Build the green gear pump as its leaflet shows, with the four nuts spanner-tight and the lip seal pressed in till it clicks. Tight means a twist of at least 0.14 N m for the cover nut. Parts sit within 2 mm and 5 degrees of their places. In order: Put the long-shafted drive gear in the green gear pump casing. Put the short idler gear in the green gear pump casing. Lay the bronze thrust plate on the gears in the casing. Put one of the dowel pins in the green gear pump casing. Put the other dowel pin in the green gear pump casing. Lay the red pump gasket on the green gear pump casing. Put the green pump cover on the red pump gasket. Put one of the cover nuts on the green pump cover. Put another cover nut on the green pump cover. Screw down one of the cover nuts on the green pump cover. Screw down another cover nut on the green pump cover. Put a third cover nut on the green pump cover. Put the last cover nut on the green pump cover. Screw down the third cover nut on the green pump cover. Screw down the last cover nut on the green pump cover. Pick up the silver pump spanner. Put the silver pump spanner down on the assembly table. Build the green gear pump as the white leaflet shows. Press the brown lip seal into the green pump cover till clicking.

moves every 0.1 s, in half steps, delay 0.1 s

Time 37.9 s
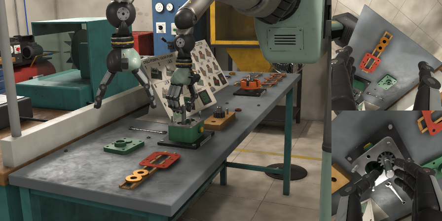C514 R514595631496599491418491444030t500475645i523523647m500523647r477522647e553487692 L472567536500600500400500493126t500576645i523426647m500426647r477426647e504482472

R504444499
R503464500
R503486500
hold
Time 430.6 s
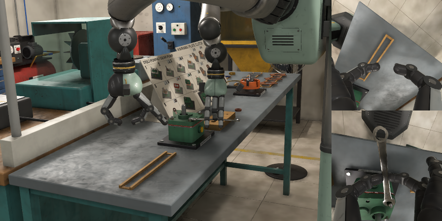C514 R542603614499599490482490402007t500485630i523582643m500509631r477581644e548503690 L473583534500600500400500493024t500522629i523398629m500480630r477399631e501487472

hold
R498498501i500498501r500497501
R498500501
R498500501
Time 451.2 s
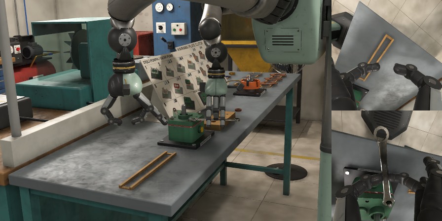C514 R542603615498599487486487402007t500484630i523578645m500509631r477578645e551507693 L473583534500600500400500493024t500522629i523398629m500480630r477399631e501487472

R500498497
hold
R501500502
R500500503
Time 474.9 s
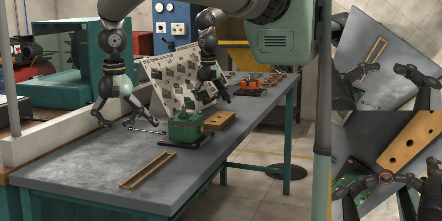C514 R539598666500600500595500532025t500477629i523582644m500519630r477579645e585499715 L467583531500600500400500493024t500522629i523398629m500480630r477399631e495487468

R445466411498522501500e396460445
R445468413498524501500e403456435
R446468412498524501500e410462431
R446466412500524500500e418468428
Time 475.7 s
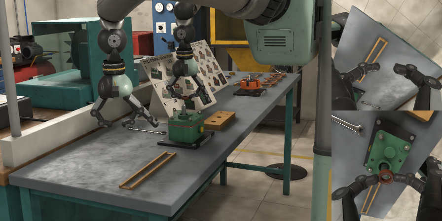C514 R516588629500600500600500500025t500477629i523582644m500519630r477579645e546483688 L467583531500600500400500493024t500522629i523398629m500480630r477399631e495487468

hold
hold
hold
hold
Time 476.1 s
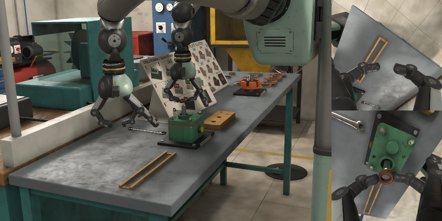C514 R515589627500600500600500499025t500477629i523582644m500519630r477579645e545484687 L467583531500600500400500493024t500522629i523398629m500480630r477399631e495487468

hold
R504500502
hold
hold
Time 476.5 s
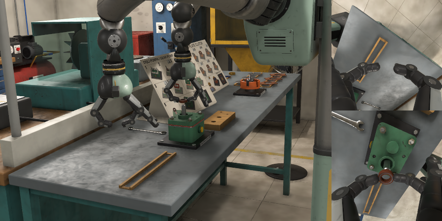C514 R515589627500600500600500499025t500477629i523582644m500519630r477579645e545485687 L467583531500600500400500493024t500522629i523398629m500480630r477399631e495487468

R504498502
hold
hold
R503504500501500502500
R504508502501500504500
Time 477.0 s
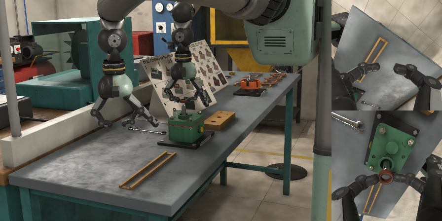C514 R515589627500600500600500499025t500477629i523582644m500519630r477579645e545485687 L467583531500600500400500493024t500522629i523398629m500480630r477399631e495487468

R504510502501500504500
R503508503
R501508502
R503506500
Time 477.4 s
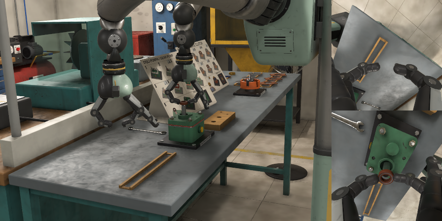C514 R515591628498600501600502499025t500477629i523582644m500519630r477579645e545486687 L467583531500600500400500493024t500522629i523398629m500480630r477399631e495487468

R503504500
R503504500
R503506500
R503508500
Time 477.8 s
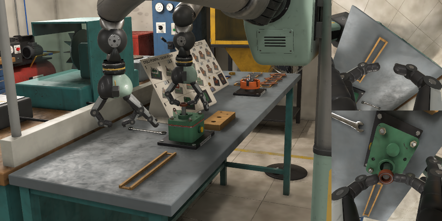C514 R515593628497600501600503499025t500477629i523582644m500519630r477579645e544487687 L467583531500600500400500493024t500522629i523398629m500480630r477399631e495487468

R503508500
R503510500
R503510500
R503510500
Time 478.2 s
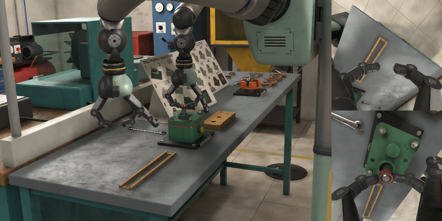C514 R515595628497600501600503499025t500477629i523582644m500519630r477579645e544488687 L467583531500600500400500493024t500522629i523398629m500480630r477399631e495487468

R503510500
R503512500
R503512500
R503510500
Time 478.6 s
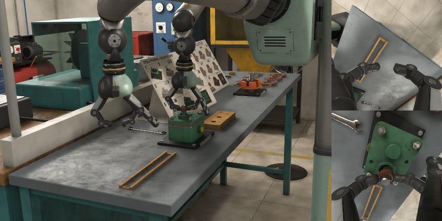C514 R515597628497600501600503499025t500477629i523582644m500519630r477579645e544490687 L467583531500600500400500493024t500522629i523398629m500480630r477399631e495487468

R503510500
R503510500
R503510500
R503506500
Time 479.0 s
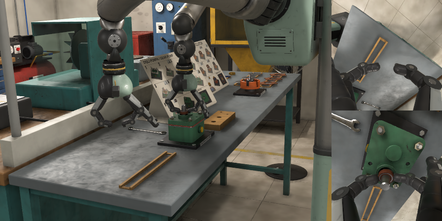C514 R515600628498600501600502499025t500477629i523582644m500519630r477579645e543492686 L467583531500600500400500493024t500522629i523398629m500480630r477399631e495487468

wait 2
Rt500502499m500497499
Rt500501500m500499500
Rt500499500m500501500
Rt500499500
Rt500499500m500501500
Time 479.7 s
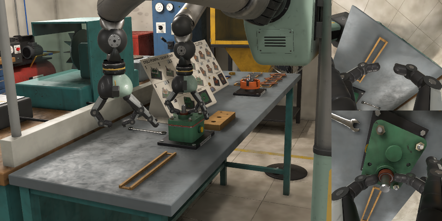C514 R515601628497600501600503499026t500476629i523582644m500520630r477579645e543492686 L467583531500600500400500493024t500522629i523398629m500480630r477399631e495487468

Rt500498500m500501500
R503496500
R503490500m500501500
R501484502500500497500i500504498m500502500r500504498
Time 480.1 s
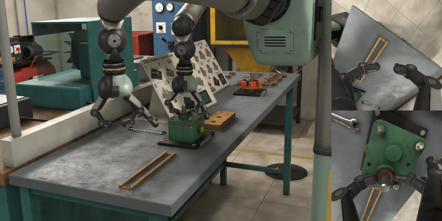C514 R515600627497600500600503499029t500474629i523582644m500521630r477579645e543492686 L467583531500600500400500493024t500522629i523398629m500480630r477399631e495487468

R503482503499500496500t500501500i500511493m500502501r500514492
R503484503i500511493
Ri500509493r500513491
Rt500501500i500508493r500512491
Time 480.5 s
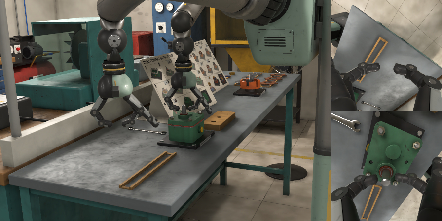C514 R515597628499600500600501499030t500475629i523592638m500523630r477591638e544490687 L467583531500600500400500493024t500522629i523398629m500480630r477399631e495487468

Ri500508493r500510493
Ri500507494
Rt500504500i500505496m500497500r500503498
Rt500505500m500495500
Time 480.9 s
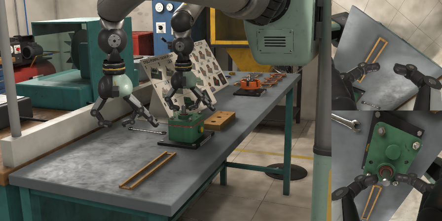C514 R515597628500600500600500499030t500475629i523601630m500523631r477601630e544490687 L467583531500600500400500493024t500522629i523398629m500480630r477399631e495487468

Rm500495500
Rt500503500m500496500
Rt500503500
Rt500501500m500499500
Rt500500499i500498502m500496499r500498501
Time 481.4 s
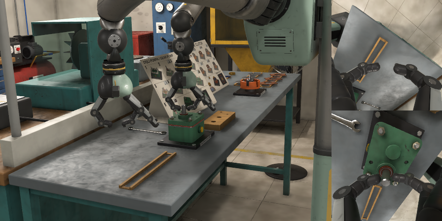C514 R515597628500600500600500499019t500481629i523603629m500517631r477603629e544490687 L467583531500600500400500493024t500522629i523398629m500480630r477399631e495487468

Rt500500499i500500501m500499500r500500499
Rm500499500r500501500
Rt500502500m500501500
R503500500
R503504500499502498500i500501499
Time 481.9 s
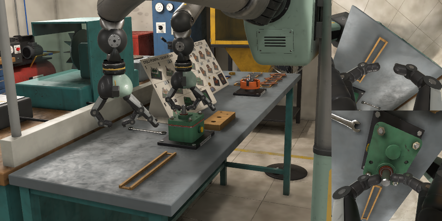C514 R515597628500600500600500499016t500481628i523602630m500515630r477603629e544490687 L467583531500600500400500493024t500522629i523398629m500480630r477399631e495487468

R501508502i500502498
R503508503500500500500
R504506502
R503504500
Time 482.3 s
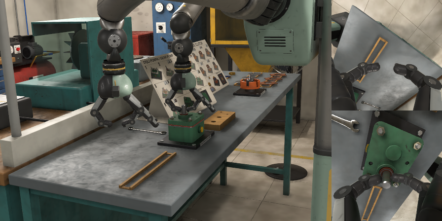C514 R515599628500600500600500498016t500482628i523601631m500516630r477602629e543491687 L467583531500600500400500493024t500522629i523398629m500480630r477399631e495487468

R503504500
R503506500t500500501
R503506500
R504504502
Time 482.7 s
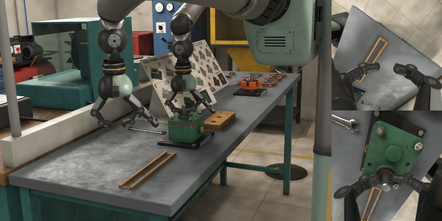C514 R515600628500600500600500498016t500482628i523601631m500516630r477602629e543492687 L467583531500600500400500493024t500522629i523398629m500480630r477399631e495487468

R504504502t500500501m500500501
hold
hold
R503474500t500495501m500505501 Lt500504500m500496500
R504444502t500491501m500510501e507458499 Lt500507500m500493500
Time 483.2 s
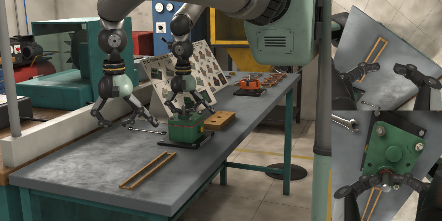C514 R515600628500600500600500498015t500482628i523601631m500516630r477602629e543493687 L467583531500600500400500493024t500522629i523398629m500480630r477399631e495487468

R509432511t500487500m500511500 Lt500510500m500490500
R519442526t500488500m500511500 Lt500511503m500489503
R530462556t500489502m500510502 Lt500512508m500488508
R541484582t500489507m500511507
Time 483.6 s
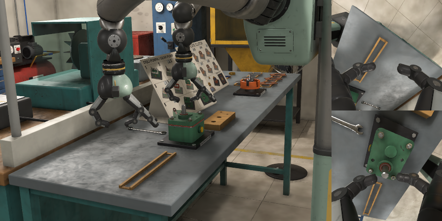C514 R516588630500600500600500498038t500471629i523601631m500527631r477602629e547484690 L467583531500600500400500493042t500530629i523398629m500470631r477399631e495487468

R547494593t500493506m500508507
R547494593t500496505
R548494590e586496551
R548494587e588496545
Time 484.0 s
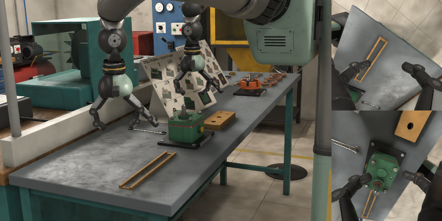C514 R525586650500600500600500498058t500462635i523601631m500538638r477602629e565483704 L467583531500600500400500493059t500539637i523398629m500462638r477399631e495487468

R547494586e590504540
R546496589e594508537
R547496593t500499500
R546494591t500499500
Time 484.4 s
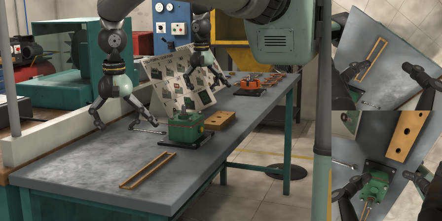C514 R534585667500600500600500498059t500461637i523601631m500538638r477602629e586483714 L467583531500600500400500493060t500539637i523398629m500462638r477399631e495487468

R548494590 Lt500501500
R546494589502500499500
R548496590
R544496583e570516500
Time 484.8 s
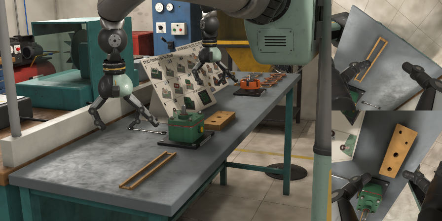C514 R545584689500600500600500498060t500460637i523601631m500538638r477602629e608487718 L467583531500600500400500493060t500540637i523398629m500462638r477399631e495487468

R529496551
hold
R502498499
hold
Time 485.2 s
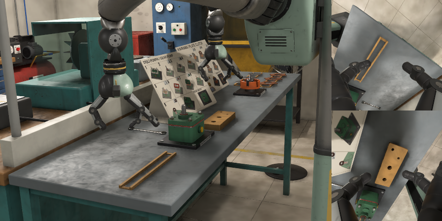C514 R551583701500600500600500498060t500460637i523601631m500538638r477602629e619490718 L467583531500600500400500493060t500540637i523398629m500462638r477399631e495487468

hold
hold
hold
hold
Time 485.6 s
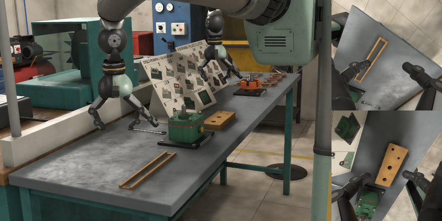C514 R550583701500600500600500498060t500460637i523601631m500538638r477602629e619490718 L467583531500600500400500493060t500540637i523398629m500462638r477399631e495487468

hold
hold
hold
hold
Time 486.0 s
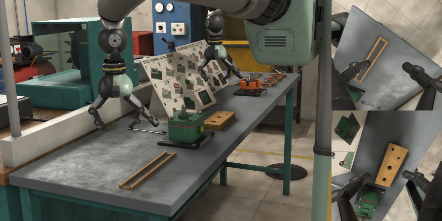C514 R551583701500600500600500498060t500460637i523601631m500538638r477602629e618490718 L467583531500600500400500493060t500540637i523398629m500462638r477399631e495487468

hold
hold
hold
hold
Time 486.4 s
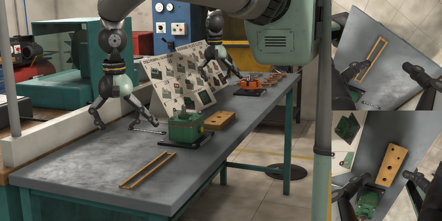C514 R551583701500600500600500498060t500460637i523601631m500538638r477602629e618490718 L467583531500600500400500493060t500540637i523398629m500462638r477399631e495487468

done
